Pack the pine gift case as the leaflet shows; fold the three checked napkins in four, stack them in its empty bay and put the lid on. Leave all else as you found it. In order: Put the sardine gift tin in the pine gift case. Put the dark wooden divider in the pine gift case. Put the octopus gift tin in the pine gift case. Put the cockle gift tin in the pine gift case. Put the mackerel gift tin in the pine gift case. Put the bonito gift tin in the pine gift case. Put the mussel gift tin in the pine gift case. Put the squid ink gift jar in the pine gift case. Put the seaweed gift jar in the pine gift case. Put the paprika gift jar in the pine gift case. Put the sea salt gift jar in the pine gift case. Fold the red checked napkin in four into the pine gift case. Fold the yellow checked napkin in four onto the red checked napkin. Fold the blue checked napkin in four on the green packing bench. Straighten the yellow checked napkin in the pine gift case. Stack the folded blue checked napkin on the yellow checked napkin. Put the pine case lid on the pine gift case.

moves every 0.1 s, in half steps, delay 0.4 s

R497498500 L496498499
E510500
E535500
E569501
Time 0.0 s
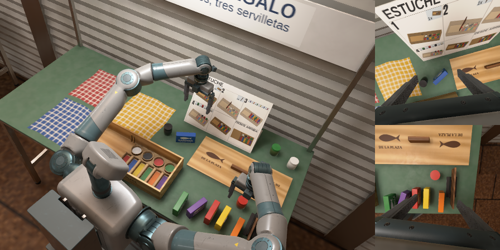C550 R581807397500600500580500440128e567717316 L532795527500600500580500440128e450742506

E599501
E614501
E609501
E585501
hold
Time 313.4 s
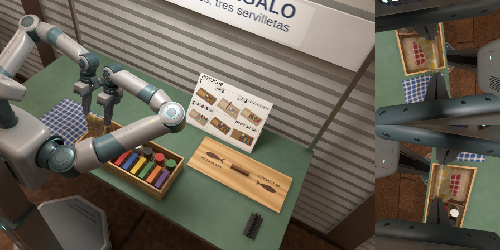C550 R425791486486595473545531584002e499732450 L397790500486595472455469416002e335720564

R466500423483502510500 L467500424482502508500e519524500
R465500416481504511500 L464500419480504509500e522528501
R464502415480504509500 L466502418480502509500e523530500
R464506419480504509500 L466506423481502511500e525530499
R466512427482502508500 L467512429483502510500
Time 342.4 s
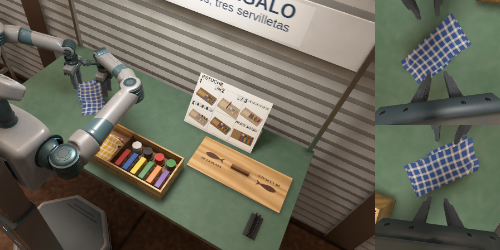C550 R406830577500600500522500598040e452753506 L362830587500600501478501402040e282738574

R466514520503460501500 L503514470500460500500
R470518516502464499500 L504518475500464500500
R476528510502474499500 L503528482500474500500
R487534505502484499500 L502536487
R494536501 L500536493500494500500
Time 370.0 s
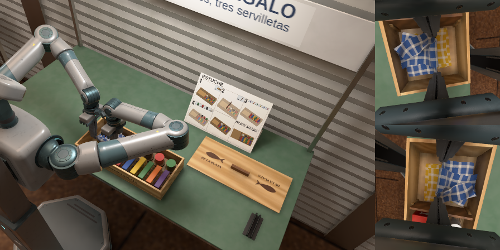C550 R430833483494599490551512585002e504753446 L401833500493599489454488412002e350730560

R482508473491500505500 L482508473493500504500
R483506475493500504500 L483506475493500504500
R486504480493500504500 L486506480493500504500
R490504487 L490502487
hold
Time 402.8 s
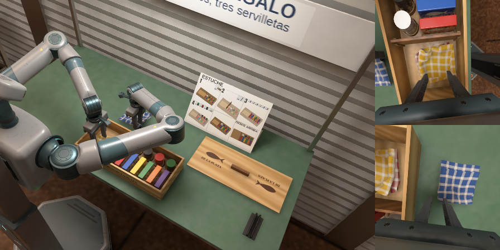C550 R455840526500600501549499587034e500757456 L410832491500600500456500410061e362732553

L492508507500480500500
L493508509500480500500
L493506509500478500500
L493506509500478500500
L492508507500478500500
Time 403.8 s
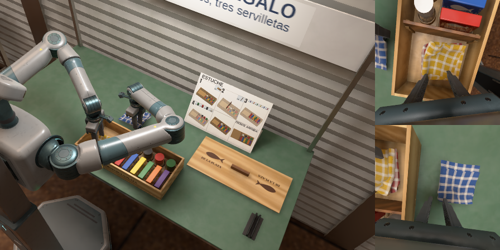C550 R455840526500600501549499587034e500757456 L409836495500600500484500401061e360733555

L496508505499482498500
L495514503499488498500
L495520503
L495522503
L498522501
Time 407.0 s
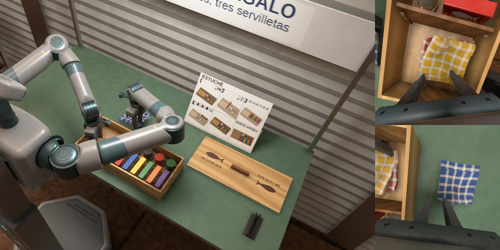C550 R455840526500600501549499587034e500757456 L406844495500600500488501401080e360738556

L497464499
hold
L497488499
hold
hold
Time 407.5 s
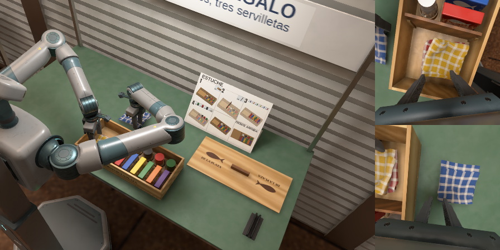C550 R455840526500600501549499587034e500757456 L406836495500600501488501401080e358732555

hold
L497490502500502500494
L497480506500506500500
L498462513500510500494
L500448519500514500500e474468506
L501438530500518500494
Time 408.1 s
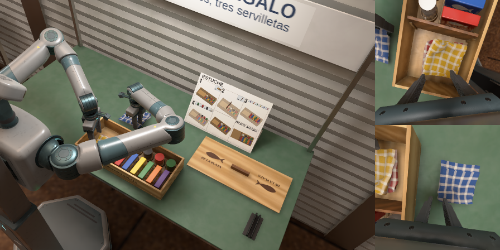C550 R455840526500600501549499587034e500757456 L405832495500600501488501401080e358730555

L508438544500522500500
L518452562500522500494
L529470576500520500500
L535486586500518500494
L539496591500518500500
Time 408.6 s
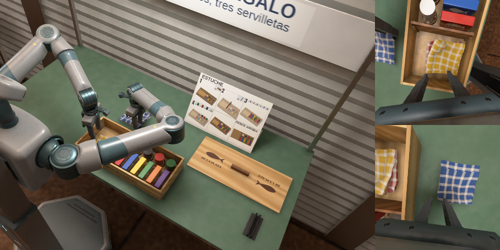C550 R455840526500600501549499587034e500757456 L406825498500600501480501402062e354725556

L539498591500518500494e481522518
L539498591502516499500
L538498592502516499494
L539500591502516499500
L539506586502518499496
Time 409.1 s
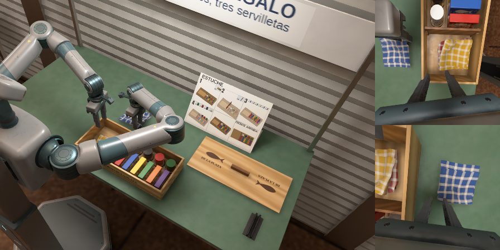C550 R455840526500600501549499587034e500757456 L411819513500600500466500406050e346726561

L537516578502516499500
L533532560e513532502
L529546541502506499500
L523556524
L520560514
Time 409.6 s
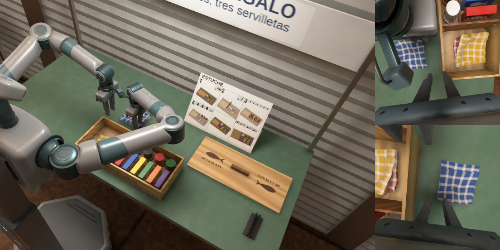C550 R455840526500600501549499587034e500757456 L419819530500600500456500410034e344731564

L514558508
L510552506
L505546501
L504540500
L501536497
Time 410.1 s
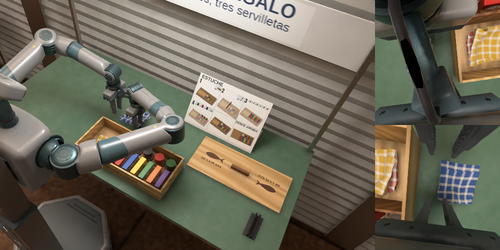C550 R455840526500600501549499587034e500757456 L426828541499600500451500413034e347738564

L499528498
L499518498
hold
hold
hold
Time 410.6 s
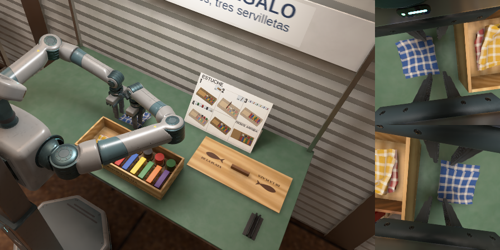C550 R455840526500600501549499587034e500757456 L428838542499600500451500413034e350745564

hold
R498504501 L498504497e505500497
R498512501 L499510494
R498520504 L499518491
R498524504 L499520491
R498522504 L499520494
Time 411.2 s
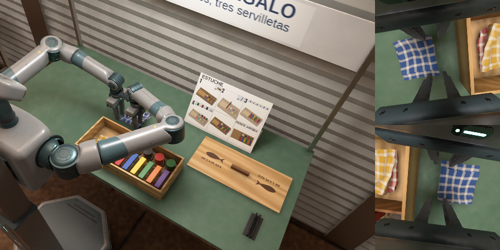C550 R455840526500600501549499587034e500757456 L428841542500600501451500413034e350747564

R498518501 L500516496
R497514499 L499512498
R499514498 L499512498
R497514499 L497512499
R497512499 L497512499
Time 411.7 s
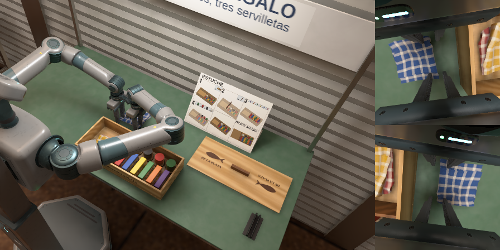C550 R455844527500600501549499587034e500759456 L428844540500600500451500413034e352748563

hold
R497506499
R499504503 L498502501
R500504504498502501496 L499502503500500500495
R500504504 L500502504
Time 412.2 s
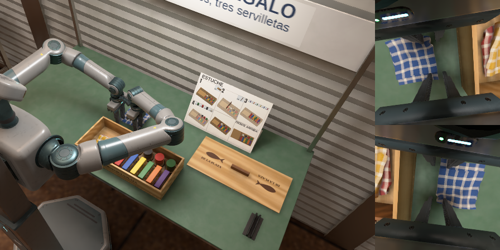C550 R455847527500600501549499587033e500761457 L429847540500600501451500413034e352750563

R501504506497500499495 L501502506498500501496
L501502506
R500504504499500498496 L501502506500500500495
R501504506500500500500 L501502506500500500500
R500504504500500500495 L500502504500500500495
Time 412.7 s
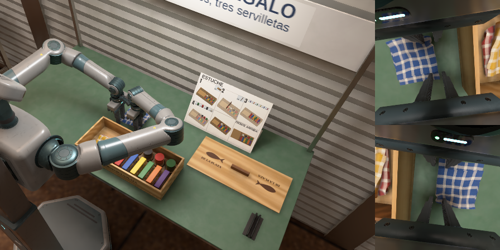C550 R455847528500600501549499587025e500761457 L429847541500600501451501413025e352751563

R503504505 L501502506
R501504506498500501494 L500502504500500500496
R502504508 L502502508
R503504510 L502502508
hold
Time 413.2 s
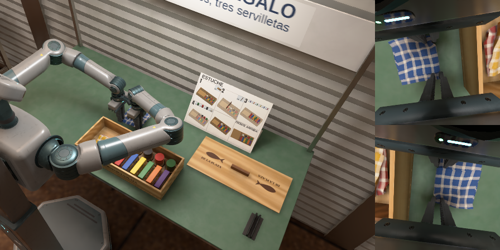C550 R456847529500600501549499587016e499761458 L430847542500600500451500413015e352751563

hold
hold
R501504502502500499497 L498502504500500500497
R501504502502500499497
R500506500502502499497 L498502504500500500497
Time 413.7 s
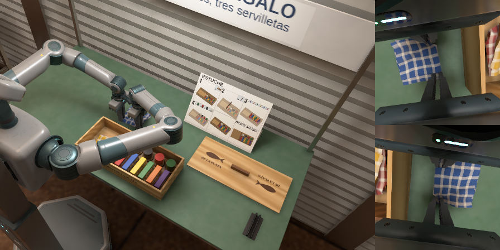C550 R456847530499600500549500587011e499761458 L430847543500600500451500413011e352752563

L498502501500500500497
R500504500
R500504500499500498500
R500504500499500498497
L497502502502500499497
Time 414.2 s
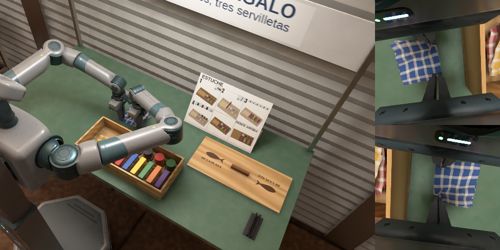C550 R456847530500600501549500587002e499762458 L430847543500600500451500413002e352752563

hold
R500504500500500500504
L498502501501500502504
hold
hold
L498502501500500500500
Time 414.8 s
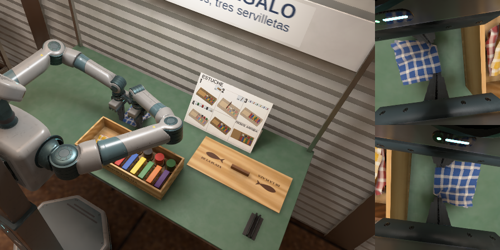C550 R456847530500600500549500587002e499761458 L430847543500600500451500413002e352752563

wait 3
R501500502 L498498504
R502494503e497492506 L499492505
R503482505 L501480506
R502472508 L502470508
R501462509 L502462508
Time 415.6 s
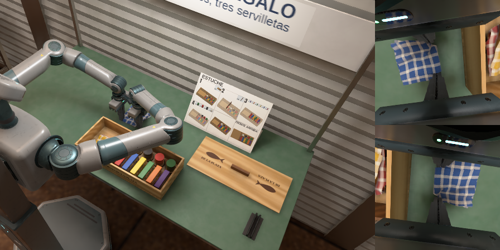C550 R456847530499600500549500587002e499762458 L430847543500600500451500413002e353752563

R502460508 L502460508
R502458508 L502460508
R503460510 L503460510
R503458510 L503460510
R503458510 L503458510e500476496
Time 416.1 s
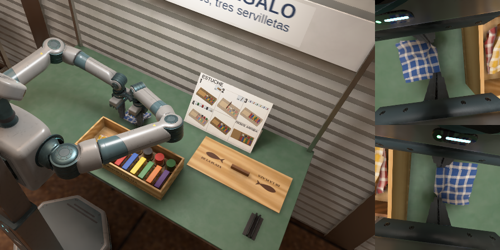C550 R457844531500600500549500587002e499759459 L431844544500600500451500413002e352749563

R502458508e495476508 L502460508
R502460508e495478508 L502458508
R501458506 L502458508
R501458506 L501458506
R500454504498500501500 L500456504498502501500
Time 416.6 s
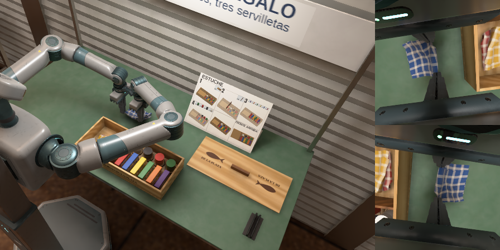C550 R459835534500600500549500587002e499755459 L432835547500600500451500413002e352745563

R499450503 L499450503
R497446499496502500500 L498444501497502502500
R495442496496504500500 L496442498497502502500
R494440494496504500500 L496440498495502503500
R492440491495502503500 L495442496
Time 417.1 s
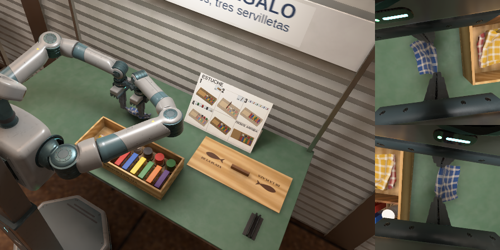C550 R459827535499600500549500587002e498750459 L433826548500600500450500413002e351740562

R490442487495502503500 L492442491495502503500e499476494
R488442484495502503500 L488444484495504503500e494472494
R483444475495504503500 L482442478495504503500
R479442468493502504500e497468495 L478442471493504504500
R472442461493502504500 L474442464493502504500
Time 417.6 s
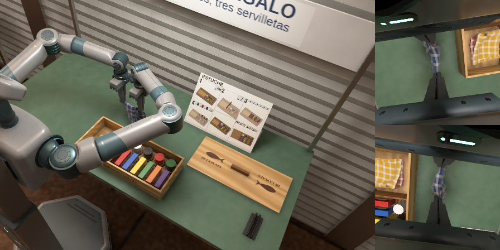C550 R459815534498600497551503586002e497745460 L433815548498600497449497414002e351735561

R471444459492502502500 L472444461493502504500
R469448460492502502500 L470448462493502504500
R470450462493504504500 L473452462493502504500
R474456467493502504500 L476458468493502504500
R478464471495502503500 L479464473
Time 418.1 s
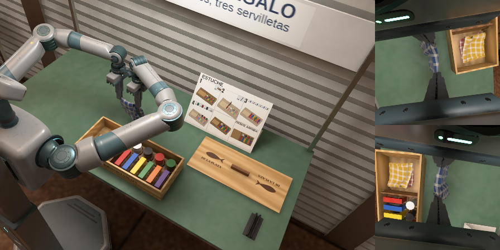C550 R456805530496600494552507585002e497739458 L430805544496600494447492415002e349729560

R484474477 L483472480497502502500
R488480484497502502500 L487480487
L492488491
L495494496498500501500e501496497
R496496498
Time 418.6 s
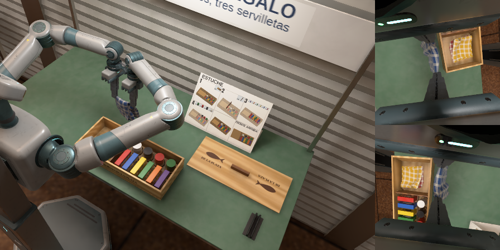C550 R451795522494599490553512584002e497734456 L426795537493599490447488416002e347724560

hold
hold
hold
hold
hold
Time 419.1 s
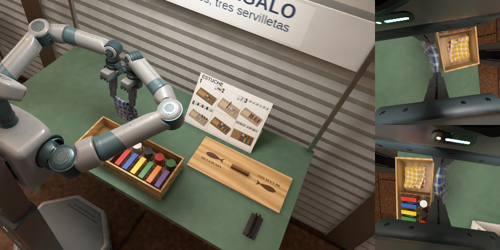C550 R450793520493599488554514583002e497733455 L425793535492599488446486417002e346722560

hold
hold
hold
hold
hold
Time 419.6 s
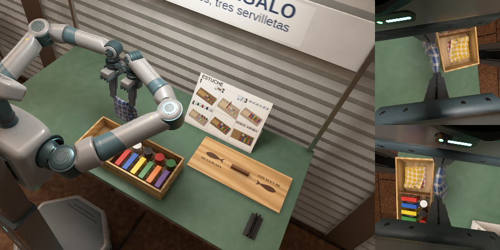C550 R450793520493599488554514583002e497733455 L425793535492599488446486417002e346722560

hold
hold
hold
hold
hold
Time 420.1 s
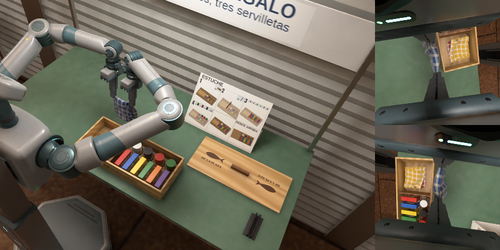C550 R450793520493599488554514583002e497733455 L425793535492599488446486417002e346722560

hold
hold
hold
hold
hold
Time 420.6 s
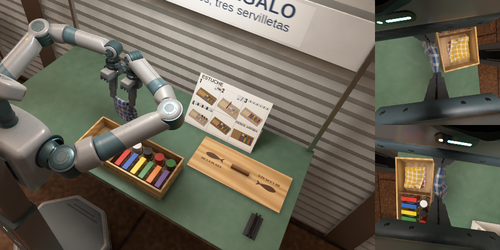C550 R450793520493599488554514583002e497733455 L425793535492599488446486417002e346722560

hold
hold
hold
hold
hold
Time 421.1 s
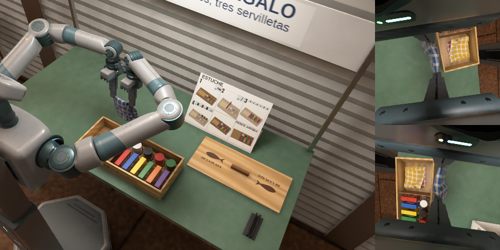C550 R450793520493599488554514583002e497733455 L425793535492599488446486417002e346722560

hold
hold
hold
hold
hold
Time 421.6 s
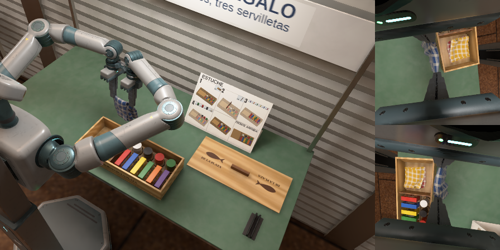C550 R450793520493599488554514583002e497733455 L425793535492599488446486417002e346722560

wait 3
R494498494 L494498494
R490498487498500501500 L490498487497500499500
R485496479 L485496479
R480496470497500502500 L479496468496500500500
R474494460495500503500e503494489 L473496458495500503500
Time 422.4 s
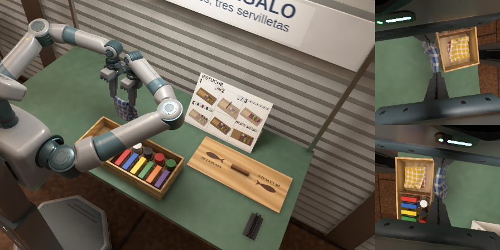C550 R450793520493599488554514583002e497733455 L425793535492599488446486417002e346722560

R468496449491500505500 L468494449491500505500
R462494439490500506500 L462494439490500506500
R456494429490500506500 L456492429488500507500e492496502
R452492419488500507500 L451494420488500507500
R448492412488500507500 L447492413488500507500
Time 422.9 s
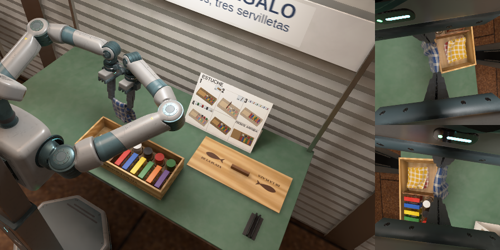C550 R448793516492599487554515583002e498733453 L422793530492599486446484417002e345722560

R445492407486500508500 L445492407486500508500
R443492408484500509500e507498480 L443492408486500508500
R444494410484500509500e504498484 L444494410484500509500
R445494411484500509500e504498484 L445494411484500509500
R448496412483500507500e504502486 L448496415484500509500e504508502
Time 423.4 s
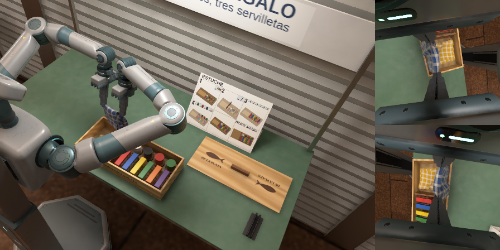C550 R440792501488597480553523582002e500732448 L414792516488597479447476418002e343721561

R450496416483500510500e505504488 L450496416483500510500e505508501
R450498418483500510500 L451498417483500510500
R451498420483500510500 L450498418483500510500
R451500420483500510500 L450500418482500508500
R451500420483500510500 L451502420482500508500e510520501
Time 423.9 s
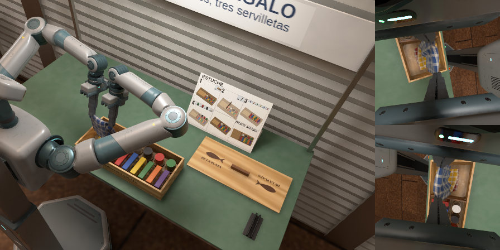C550 R429791483483594471551534579002e501731444 L404791497483594470449466421002e343721561

R453504423483500510500 L453504423483500510500e513524502
R456510429483500510500 L457510430484500509500e514526501
R461518437484500509500 L462518439486500508500
R466528446486500508500 L467528448488500507500
R472536456490500506500e502530508 L472538456488500507500
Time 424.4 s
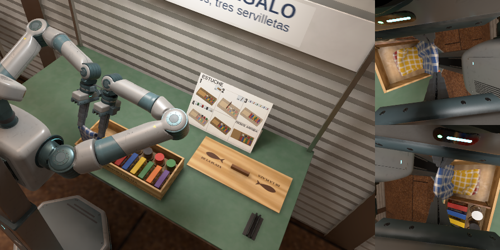C550 R421791468478589461549545575002e502732442 L395791482477589461451455425002e344724561

R477546465491500505500e504532507 L476546463490500506500
R485552479 L482552478494500501500
R492554491500500500500 L491554489499500498500
R500556504505500497500 L500554504504500495500
R506554515509500495500 L506554515509500495500e508512498
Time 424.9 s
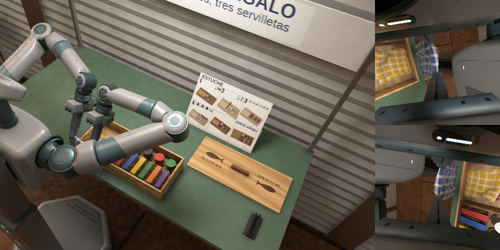C550 R413796453472583451546556569002e503737442 L387795468472583451455444431002e348730561

R514550527510500494500 L514550527510500494500
R518544534512500493500 L516546535512500493500
R522538541512500493500 L522538541512500493500
R524532544514500492500 L522532545512500493500
R526526548512500493500 L526526548512500493500
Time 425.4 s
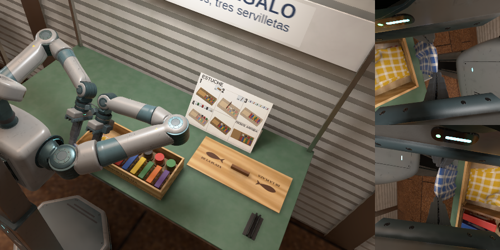C550 R412807452472582451545557569002e504744444 L386807466472582451454443431002e350737562

R527524549512500493500 L527524549512500493500
R527522549512500493500e499502503 L527524549512500493500e497492499
R526524548512500493500e499500505 L526524548512500493500e496492500
R525524546512500493500 L525524546512500493500
R523524542512500493500 L523524542512500493500
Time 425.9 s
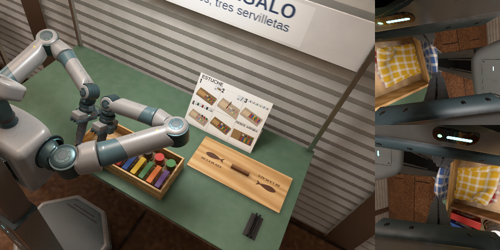C550 R416815460476587458548549573002e504747445 L391815475475587457452451427002e350737562

R519524540512500493500 L521524539510500494500
R519526535510500494500 L520526537510500494500
R519526535510500494500 L518528534510500494500
R518528534510500494500 L518528534510500494500
R518528534510500494500 L518528534510500494500
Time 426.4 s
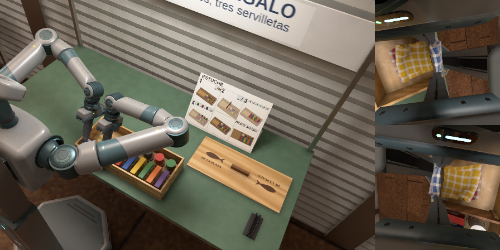C550 R422820470480591464550541577002e504748445 L396820484479591464450459424002e349736562

R518528534510500494500 L518528534510500494500
R518528534510500494500 L518528534509500492500
R515526533510500494500 L516526530509500492500
R513524530510500494500 L515524529510500494500
R514522527509500495500 L512524528509500495500e505500497
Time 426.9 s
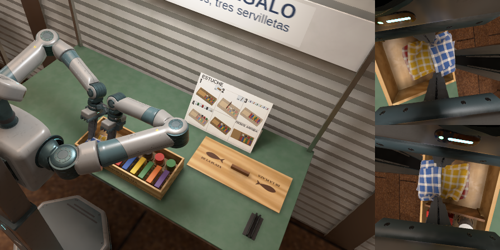C550 R426826477483594471551534579002e504750446 L401826492483594471449466421002e349738563

R512522525509500495500 L512522525509500495500e505500497
R513522522509500495500 L512522525509500495500
R511522523509500492500 L512522525510500494500
R512522525509500492500 L512522525510500494500
R511518523509500495500 L511518523510500494500
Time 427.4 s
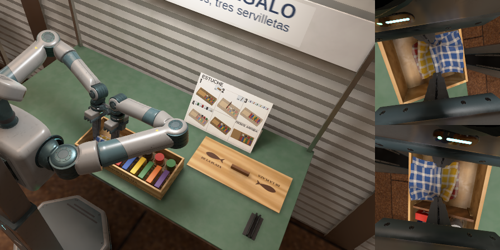C550 R430832484487596477552526581002e504753447 L404832498486596477448473419002e350739563

R511516523509500495500 L511516523509500495500
R511512523509502495500e499500503 L511512523507500496500
R511512523507502496500 L511512523507500496500
R510508522507500496500 L510510522506500494500
R508506518 L507508517
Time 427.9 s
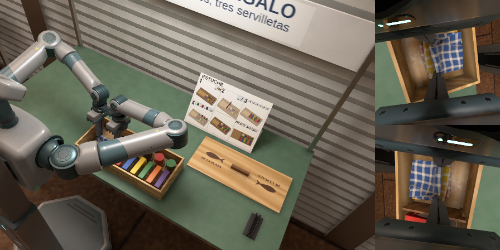C550 R433837489490598483553520583002e503755448 L407836504490598483447480418002e351739562

R504504511 L504504511
L500500504502500499500
hold
hold
hold
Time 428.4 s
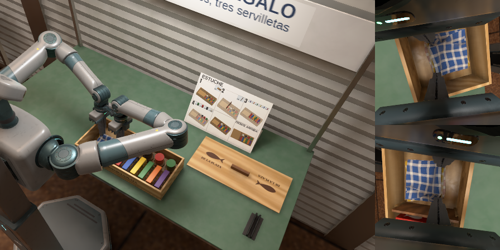C550 R435839494493599487553514583002e503755448 L410839508493599487446486417002e351740562

R498496501502500499512 L498498501502500499512
R500496504503500498522 L500498504503500498522
R501496506505500497500 L501498506505500497500
R502496508507500496510 L502496508505500497510
R502496508507500496500 L502496508507500496500
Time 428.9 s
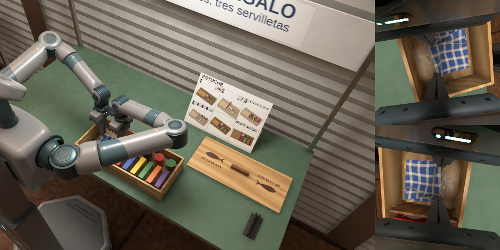C550 R436840494493599488553514583002e503756449 L410839509493599488446486417002e351740562

R502496508507500496500 L502496508507500496500
R501496506505500497500 L502496508
R501496506505500497500 L501496506505500497500
R500490504 L500488504
R499480503502500499503 L498480501502500499503
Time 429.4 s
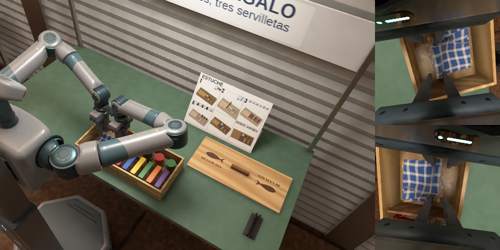C550 R436839496495599491554511584034e503755448 L411839510494599491446489417034e351738562

R497462499 L497462499e494474497
R497446499 L497448499
R497434499 L497434499
R497430499 L497430499
R497430499 L497428499
